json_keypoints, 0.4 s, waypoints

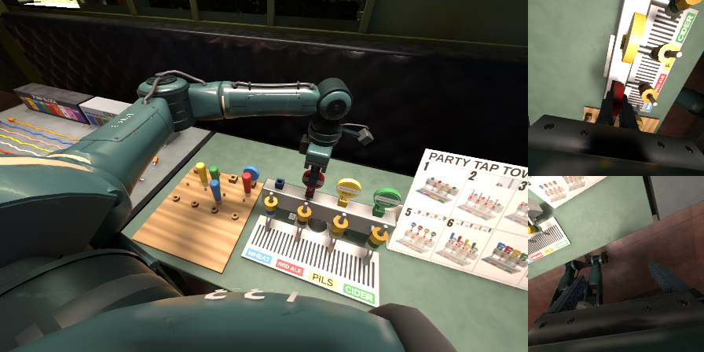R 307 -368 384, 0 0 -100, 0 -100 0, 110. L 488 133 199, 0 0 -100, -98 -19 0, 11. Base. Head 32 45. Camera 96 42 586, 60 37 -71, 52 -85 0
{"right": {"points": [306.8, -368.2, 504.1, 307.1, -303.3, 384.0, 307.2, -433.3, 384.1]}, "left": {"points": [487.9, 133.2, 319.4, 473.2, 130.3, 199.3, 503.7, 136.2, 199.5]}, "base": [0.0, 0.0, 0.000], "head": [0.551, 0.786]}

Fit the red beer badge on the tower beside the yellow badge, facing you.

{"right": {"points": [309.0, -368.0, 503.9, 309.0, -303.0, 383.9, 309.0, -433.0, 383.9]}, "left": {"points": [488.2, 133.3, 319.4, 465.9, 129.0, 199.3, 511.1, 137.8, 199.4]}, "base": [-0.1, -0.2, 0.000], "head": [0.550, 0.786]}
